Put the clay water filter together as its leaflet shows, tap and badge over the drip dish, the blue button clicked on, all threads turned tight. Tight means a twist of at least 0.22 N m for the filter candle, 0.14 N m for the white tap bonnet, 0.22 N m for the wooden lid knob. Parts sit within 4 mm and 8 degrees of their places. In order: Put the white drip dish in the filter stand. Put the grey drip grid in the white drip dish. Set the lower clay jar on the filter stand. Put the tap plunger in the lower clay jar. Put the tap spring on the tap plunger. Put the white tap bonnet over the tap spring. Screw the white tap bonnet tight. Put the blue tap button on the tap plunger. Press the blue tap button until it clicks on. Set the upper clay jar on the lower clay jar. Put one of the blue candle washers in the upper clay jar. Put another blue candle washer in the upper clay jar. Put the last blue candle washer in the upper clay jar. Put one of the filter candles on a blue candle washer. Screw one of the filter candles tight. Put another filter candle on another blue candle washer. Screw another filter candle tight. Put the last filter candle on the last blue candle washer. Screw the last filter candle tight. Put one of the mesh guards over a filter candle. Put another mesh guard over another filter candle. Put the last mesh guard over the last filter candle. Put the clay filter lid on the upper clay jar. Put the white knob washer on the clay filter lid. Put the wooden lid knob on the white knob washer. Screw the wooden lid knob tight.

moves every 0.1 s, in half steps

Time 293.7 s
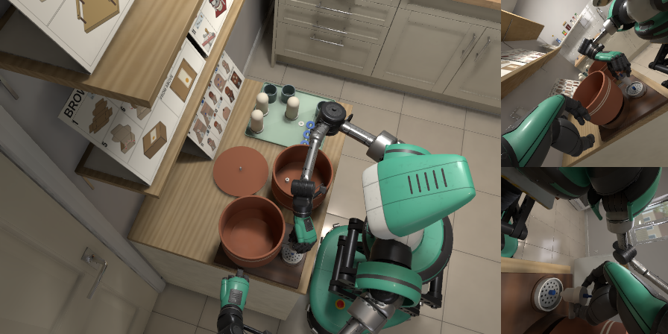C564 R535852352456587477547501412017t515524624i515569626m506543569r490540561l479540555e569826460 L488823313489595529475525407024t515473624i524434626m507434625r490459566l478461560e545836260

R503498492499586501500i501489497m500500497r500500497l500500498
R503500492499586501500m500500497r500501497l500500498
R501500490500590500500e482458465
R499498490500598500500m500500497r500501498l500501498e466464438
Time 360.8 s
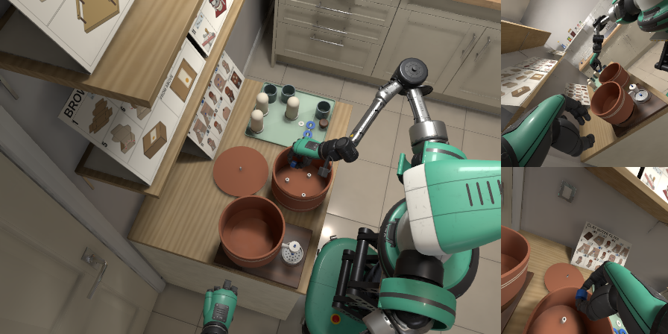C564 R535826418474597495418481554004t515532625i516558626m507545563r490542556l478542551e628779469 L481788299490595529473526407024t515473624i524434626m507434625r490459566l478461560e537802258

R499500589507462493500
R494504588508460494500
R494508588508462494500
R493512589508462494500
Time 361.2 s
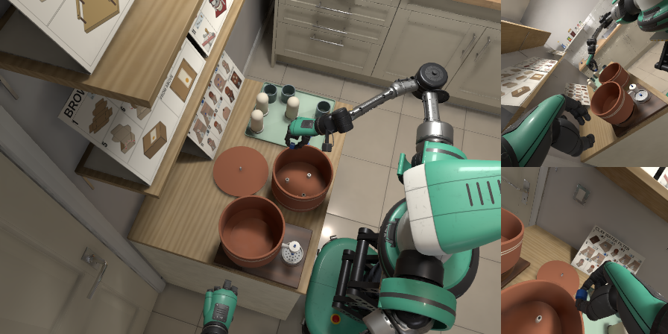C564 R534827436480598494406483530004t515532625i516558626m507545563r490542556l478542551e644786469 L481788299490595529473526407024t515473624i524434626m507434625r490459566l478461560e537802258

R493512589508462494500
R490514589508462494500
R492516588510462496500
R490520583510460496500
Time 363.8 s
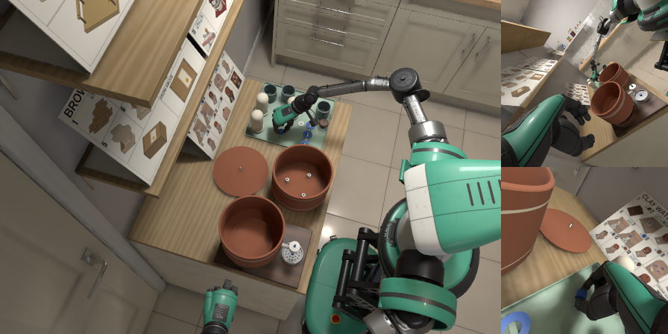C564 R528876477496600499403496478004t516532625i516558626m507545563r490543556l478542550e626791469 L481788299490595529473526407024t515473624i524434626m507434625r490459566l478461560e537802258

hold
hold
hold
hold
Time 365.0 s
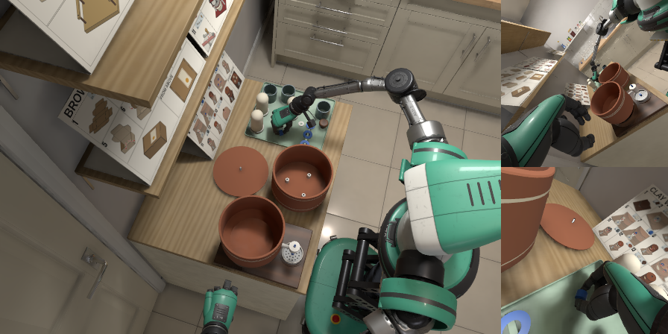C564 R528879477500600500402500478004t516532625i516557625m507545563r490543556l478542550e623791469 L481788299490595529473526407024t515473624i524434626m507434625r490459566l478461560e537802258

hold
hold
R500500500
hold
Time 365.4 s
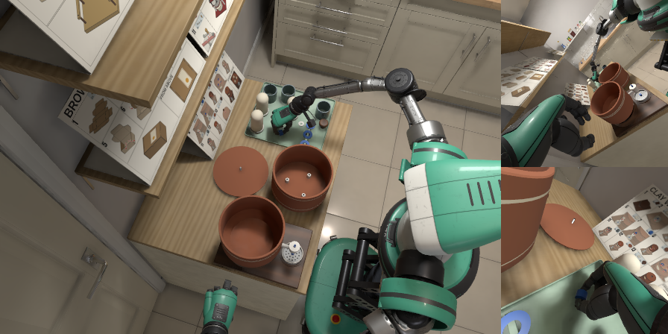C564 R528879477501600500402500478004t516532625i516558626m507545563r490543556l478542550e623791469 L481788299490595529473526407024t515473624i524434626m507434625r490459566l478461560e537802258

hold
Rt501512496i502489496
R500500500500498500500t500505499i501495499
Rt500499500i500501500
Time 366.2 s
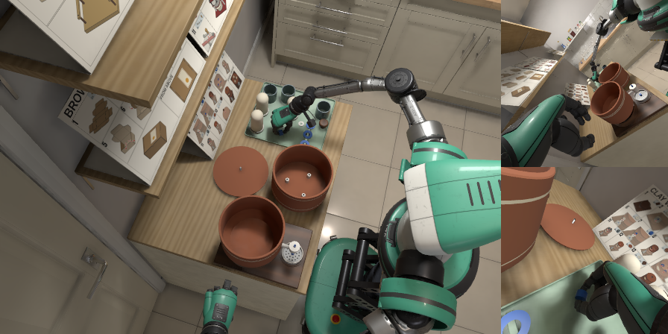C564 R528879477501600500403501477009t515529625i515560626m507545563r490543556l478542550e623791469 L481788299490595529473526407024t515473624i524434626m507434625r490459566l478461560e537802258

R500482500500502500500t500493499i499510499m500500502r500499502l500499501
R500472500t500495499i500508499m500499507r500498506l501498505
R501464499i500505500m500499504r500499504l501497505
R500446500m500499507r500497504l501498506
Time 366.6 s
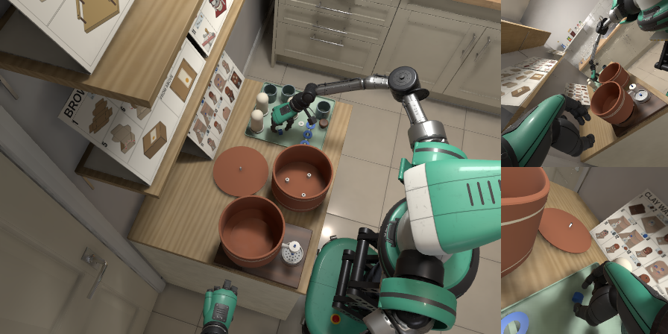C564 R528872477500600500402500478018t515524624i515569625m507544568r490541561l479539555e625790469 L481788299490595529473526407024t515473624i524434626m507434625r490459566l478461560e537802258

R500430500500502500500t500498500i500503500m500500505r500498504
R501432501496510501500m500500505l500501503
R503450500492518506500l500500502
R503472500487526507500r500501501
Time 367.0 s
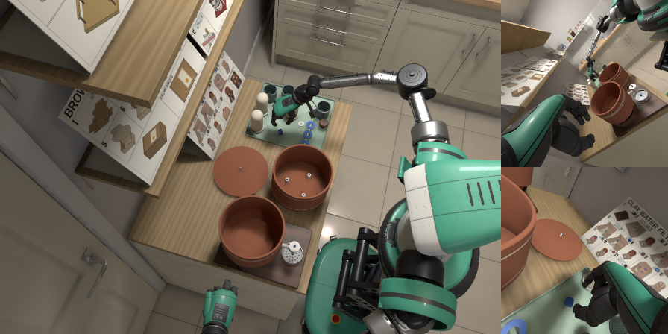C564 R528860477498600497401497487021t515522624i515572625m507544574r490539564l478539559e631787469 L481788299490595529473526407024t515473624i524434626m507434625r490459566l478461560e537802258

R501486501486530508500r500501501
R503494500486532508500r500501501
R504496501486534508500
R503496503484534510500r500500501
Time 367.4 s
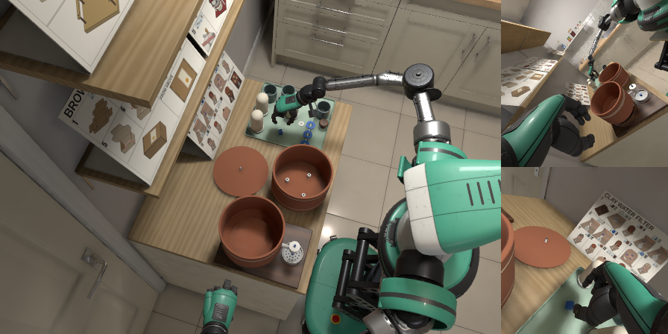C564 R529859477490599488401491511021t515522624i515572625m507544574r490540565l478539559e636787469 L481788299490595529473526407024t515473624i524434626m507434625r490459566l478461560e537802258

R503496503484534510500
R503496500486534508500
R503496500486534508500
R504498501486534508500
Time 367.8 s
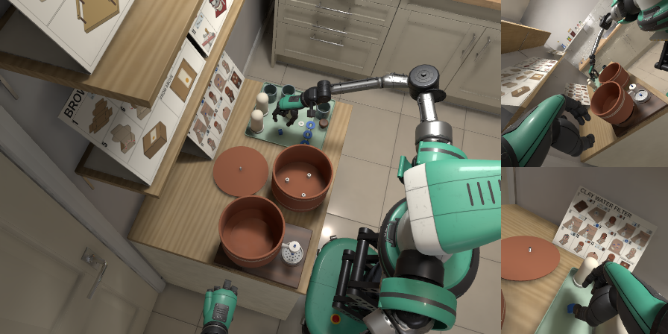C564 R529858477480596481407488535021t515522624i515572625m507544574r490540566l478539559e641788469 L481788299490595529473526407024t515473624i524434626m507434625r490459566l478461560e537802258

R504498501486534511500
R503498500484534510500
R503498500484534510500
R503498500486534508500
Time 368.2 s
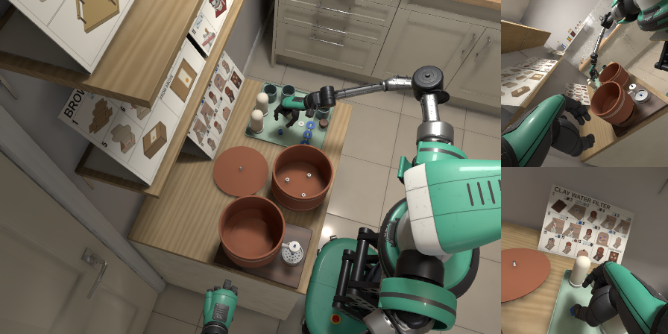C564 R529858477469592477419486557021t515522624i515572625m507544574r490540566l478539559e644789469 L481788299490595529473526407024t515473624i524434626m507434625r490459566l478461560e537802258

R503498500486534508500
R503498500486534508500
R503498500484534510500
R503498500486534511500
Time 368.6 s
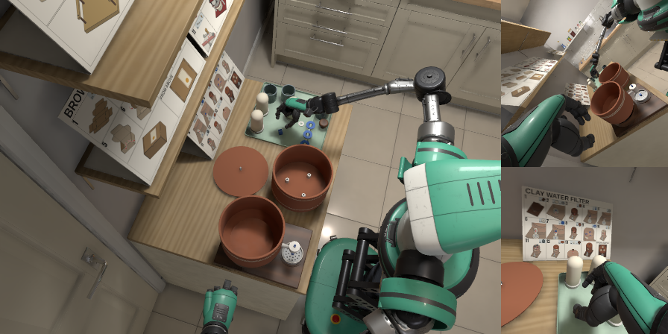C564 R529857477459588476433488573021t515522624i515572625m507544574r490540566l478539559e646790468 L481788299490595529473526407024t515473624i524434626m507434625r490459566l478461560e537802258

R503498500486534511500
R503500500486534508500
R503500500484534510500
R501498499484536510500
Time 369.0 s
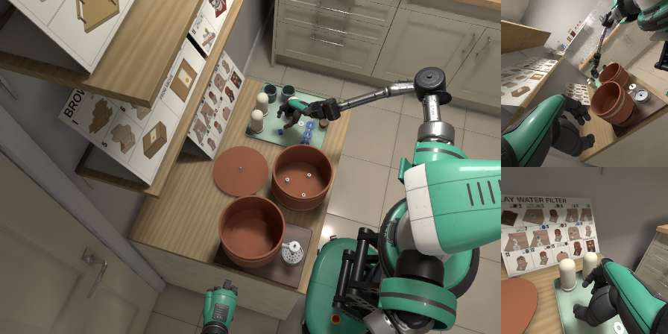C564 R529857478446582480456493590021t515522624i515572625m507544574r490540566l478539559e646790468 L481788299490595529473526407024t515473624i524434626m507434625r490459566l478461560e537802258

R503502497484536510500
R504512499487530507500
R504528499490524507500
R503550500
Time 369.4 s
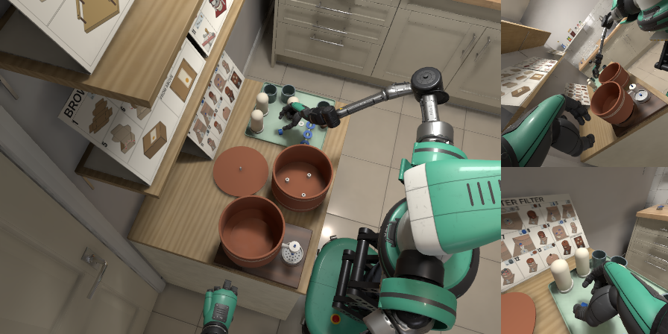C564 R530861477438577484475499597021t515522624i515572625m507544574r490540566l478539559e644791469 L481788299490595529473526407024t515473624i524434626m507434625r490459566l478461560e537802258

R503566500
R503562500
R501546499
R500524500500502500500
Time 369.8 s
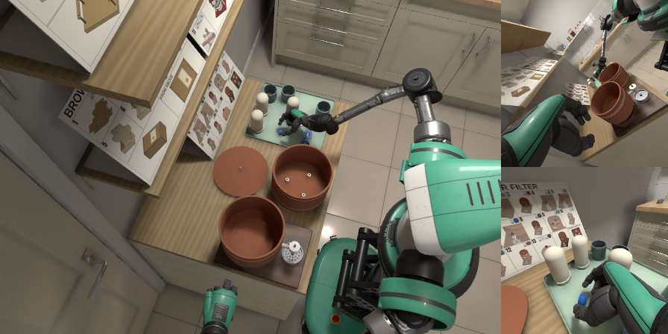C564 R530872477438577484475500597021t515522624i515572625m507544574r490540566l478539559e639793469 L481788299490595529473526407024t515473624i524434626m507434625r490459566l478461560e537802258

R500510500
R500502500
hold
hold
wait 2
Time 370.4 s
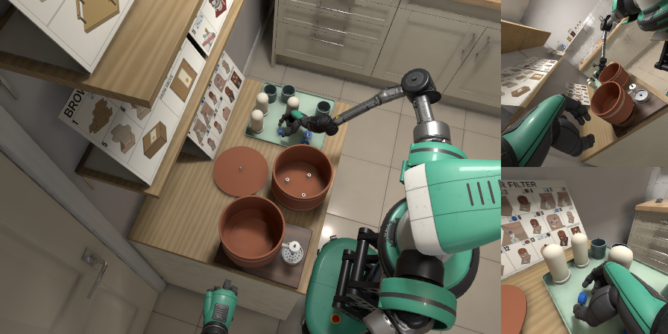C564 R530873477438577485476500597021t515522624i515572625m507544574r490540566l478539559e638793469 L481788299490595529473526407024t515473624i524434626m507434625r490459566l478461560e537802258

R500514506500508500500
R497528508500514500500
R497532508
R499526504500504500500t500502500i500498500
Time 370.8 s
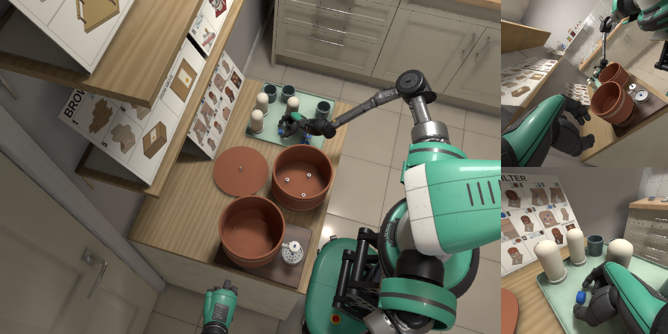C564 R529878479437577489482500598021t515522624i515572625m507544574r490540566l478539559e634795469 L481788299490595529473526407024t515473624i524434626m507434625r490459566l478461560e537802258

R500516500t500505500i500496500
hold
Rt500504500i500496500
Rt500504500i500496500
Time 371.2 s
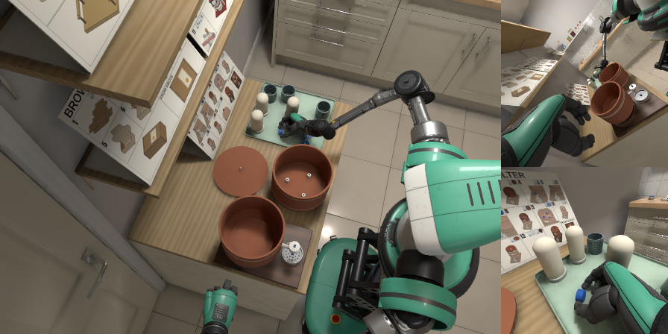C564 R529879479437577489482500598014t515527624i515568625m507544574r490540566l478539559e633795469 L481788299490595529473526407024t515473624i524434626m507434625r490459566l478461560e537802258

Ri500496500
Rt500504500i500496500
Rt500504500i500496500
Rt499500500i500499500
Rt500506498i501493498m500500499r500500499l501501499
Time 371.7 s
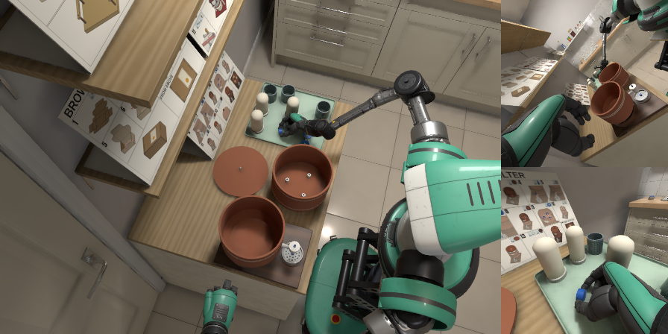C564 R529879479437577489482500598010t515530625i515565626m507544574r490540566l478539559e633795469 L481788299490595529473526407024t515473624i524434626m507434625r490459566l478461560e537802258

Rt501513496i502487496m500500497r500500497l501500497
Rt502517495i503484495l501500497
Ri502485495m500500497r500500497l501500497
Rt502516495i502484495m500500497r500500497l501501497
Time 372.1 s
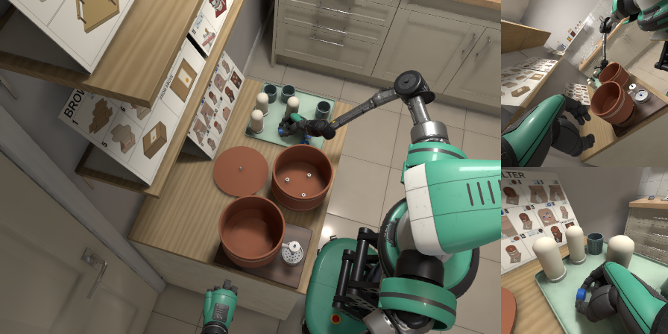C564 R529879479437577489482500598007t515531624i516563625m507544571r490540563l479539556e633795469 L481788299490595529473526407024t515473624i524434626m507434625r490459566l478461560e537802258

Rt501513496i501487496m500500497
Rt501506498i501494498m500500497r500500497l500500498
R500496500m500500497r500501497l500500498
R500492500m500500497
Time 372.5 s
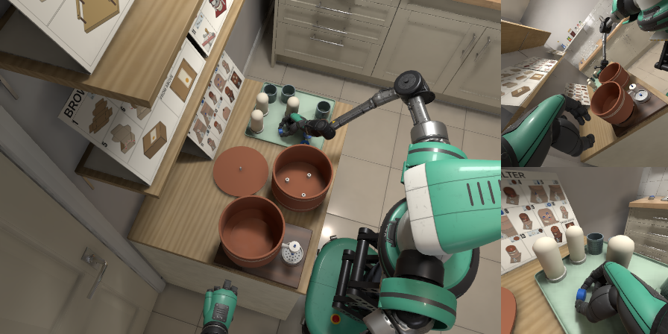C564 R529879479437577489482500598008t515530624i516563625m507544567r490540560l479540554e633795469 L481788299490595529473526407024t515473624i524434626m507434625r490459566l478461560e537802258

R500484500m500500497r500501498l500501499
R500474500
R500450500
R499424499m500501499r499501499l500501499
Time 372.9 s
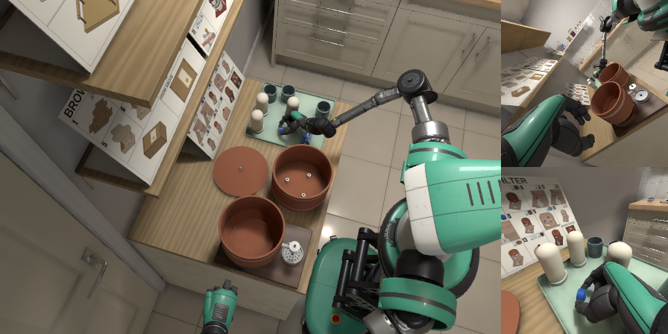C564 R529874479437577489482500598008t515530624i516563625m507544564r490541558l479541552e636794469 L481788299490595529473526407024t515473624i524434626m507434625r490459566l478461560e537802258

R499402496
R497392489
R493390473t501508498i501493498r500501499
R489398458501498499500t501510498i501491498
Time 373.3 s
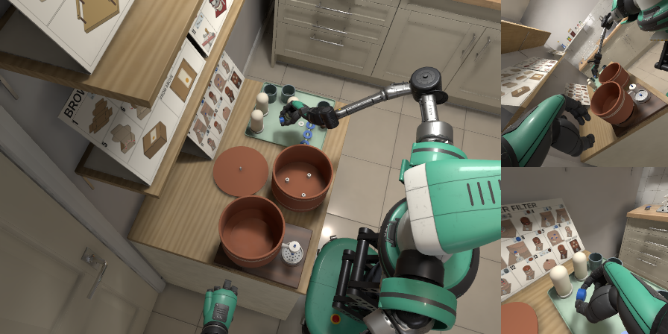C564 R529853476437577489482500598009t515530624i516563625m507545563r490542557l478541551e644791469 L481788299490595529473526407024t515473624i524434626m507434625r490459566l478461560e537802258

R486422452510490496500t501512497i501489497r500501499
R486446452520482492500t502513496i502487496
R486462452524476490500t502514496i502485496
R484466448525474489500
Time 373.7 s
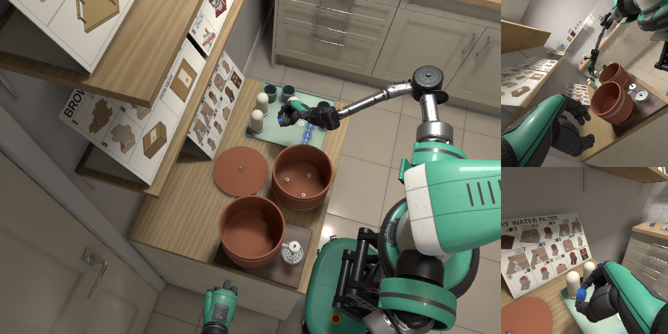C564 R527841468441580491474491596008t516531624i516564625m507545563r490542556l478541551e643789469 L481788299490595529473526407024t515473624i524434626m507434625r490459566l478461560e537802258

R483472443527472490500t501509498i501491498r500501499
R483478438527472490500t500506499i501493498r500501500
R483484432527474490500
R482486428525474489500e453488501
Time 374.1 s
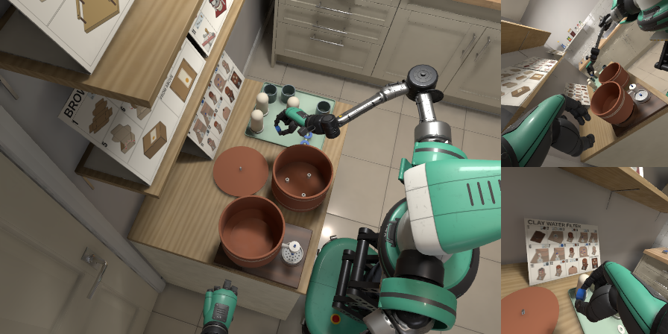C564 R524836456448586496455477586009t516530624i515563625m507545563r490543556l478541551e637789469 L481788299490595529473526407024t515473624i524434626m507434625r490459566l478461560e537802258

R480488424525474489500t501508498i501494498
R480488424527474490500
R483490424527474490500
R487490425525474489500
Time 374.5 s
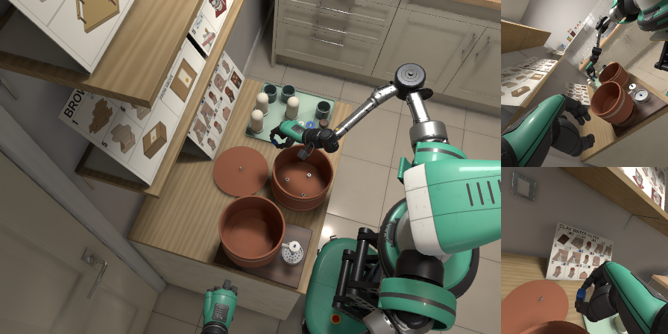C564 R520833439456589505437464569009t516531624i515564625m507545563r490543556l478541551e626786469 L481788299490595529473526407024t515473624i524434626m507434625r490459566l478461560e537802258

R491490424525474489500
R491490424527472490500e446482489
R494490424527472490500e446478486
R499490425525474489500e443478483
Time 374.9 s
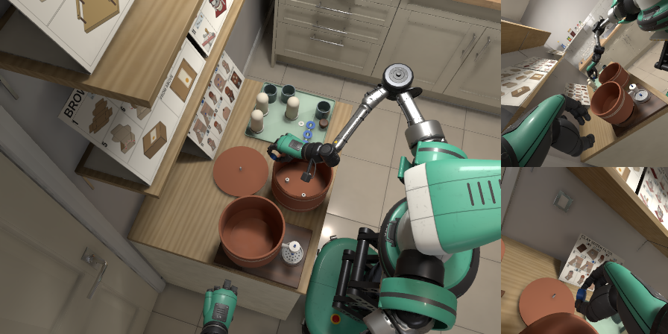C564 R518831424460591515423458548009t516531624i515564625m507545563r490543556l478541551e615783467 L481787299490595529473526407024t515473624i524434626m507434625r490459566l478461560e537802258

R503492424525474489500
R504494425527474487500
R503484424527474490500
R508492424525474489500i501492498
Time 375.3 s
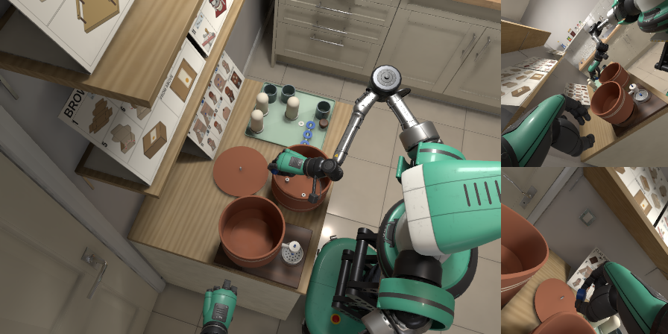C564 R519830409464590525413458525009t516531624i515564625m507545563r490543556l478541551e603779462 L481788299490595529473526407024t515473624i524434626m507434625r490459566l478461560e537803258

R514492424525474489500
R517490424527474490500e445472462
R517492424527474490500e445468456
R517492424527474490500
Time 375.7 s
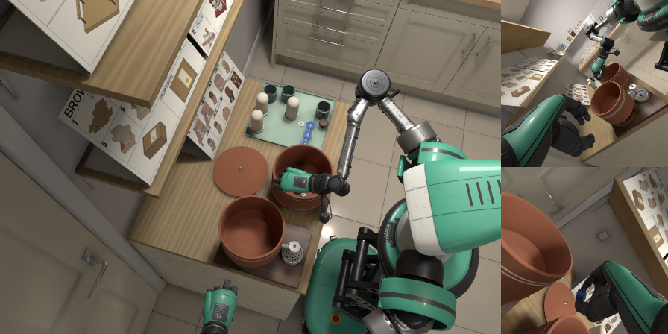C564 R522828395465587535408462503009t516530624i515563625m507545563r490543556l478541551e592774454 L481787299490595529473526407024t515473624i524434626m507434625r490459566l478461560e537802258

R521496425527474487500
R521492425527474487500
R520492421525474489500e450472439
R521492417525474489500e450470431
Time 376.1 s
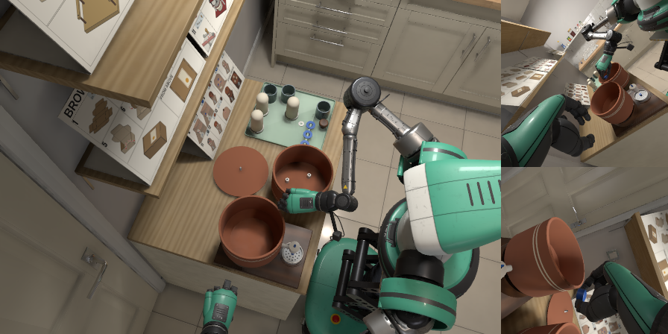C564 R526827380465582545406471480009t516530624i515563625m507545563r490543556l478541551e581769443 L481788299490595529473526407024t515473624i524434626m507434625r490459566l478461560e537802258

R524494414525474489500
R524500417525474489500
R521506425525474489500
R518512436527474490500
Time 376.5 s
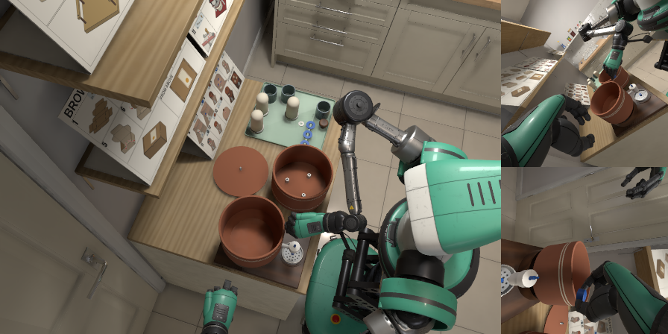C564 R531826362461575554411486456009t516530624i515563625m507545563r490543556l478541551e572766428 L481788298490595529473526407024t515473624i524434626m507434625r490459566l478461560e537802258

R516518445527474490500
R514528452524474490500e482494445
R513548462516482493500e480510452
R510564473e479526459
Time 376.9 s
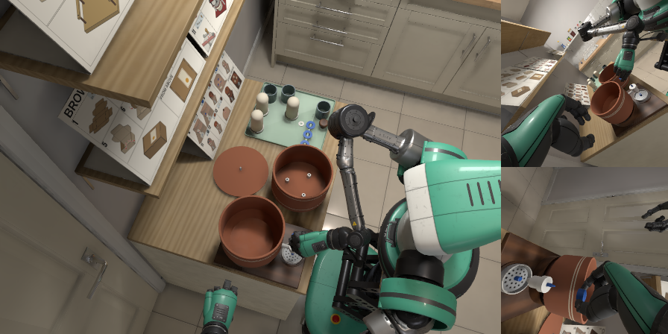C564 R534831353457568559419499441009t516530624i515563625m507545563r490543556l478541551e568765417 L481788299490595529473526407024t515473624i524434626m507434625r490459566l478461560e537802258

R506558486e483530472
R501544496e490522484
R500522500
R501512501t500508497
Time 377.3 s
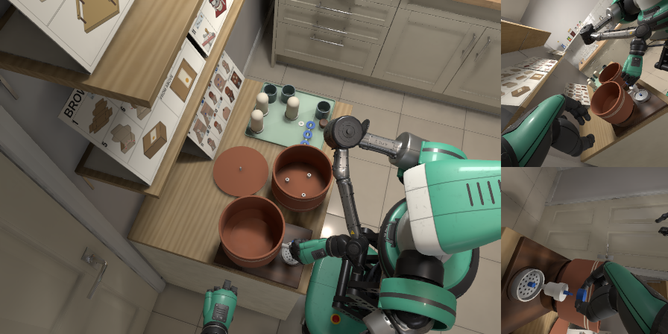C564 R535842350457568559420500440009t516530624i515563625m507545563r490543556l478541551e565770412 L481788299490595529473526407024t515473624i524434626m507434625r490459566l478461560e537802258

hold
hold
hold
hold
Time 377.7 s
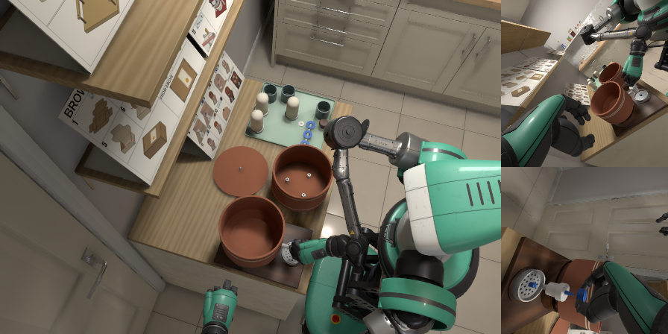C564 R535842350456568559420500440008t515531624i515563625m507545563r490543556l478541551e565770413 L481788299490595529473526407024t515473624i524434626m507434625r490459566l478461560e537802258

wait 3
R501502501
R503504503
R503506503
R503508503
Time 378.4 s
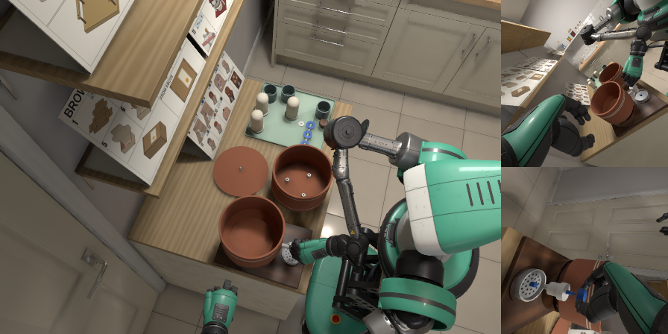C564 R535843350456568559420500440008t515531624i515563625m507545563r490543556l478541551e565771413 L481788299490595529473526407024t515473624i524434626m507434625r490459566l478461560e537802258

R503508503
R503508503
R501508501
R500508500
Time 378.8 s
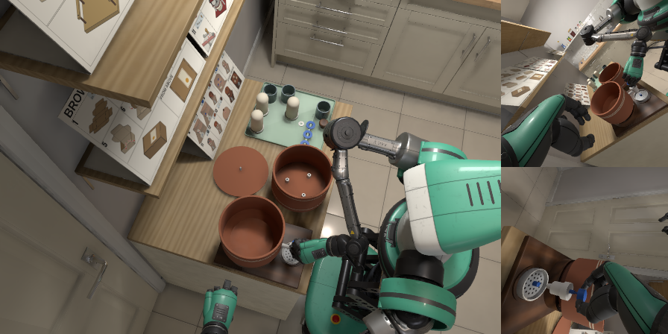C564 R535844351456568559420500440008t515531624i515563625m507545563r490543556l478541551e565771413 L481788299490595529473526407024t515473624i524434626m507434625r490459566l478461560e537802258

R500498500t501509498i501491498
Rt503510498i502490497
hold
hold
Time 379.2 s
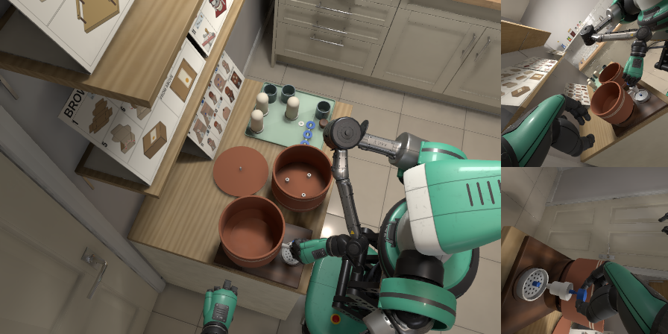C564 R535844351456568559420500440008t515531624i516563625m507545563r490543556l478541551e565771413 L481788299490595529473526407024t515473624i524434626m507434625r490459566l478461560e537802258

hold
hold
Rt501507498i500494498m500500499r500500499l500500499
hold
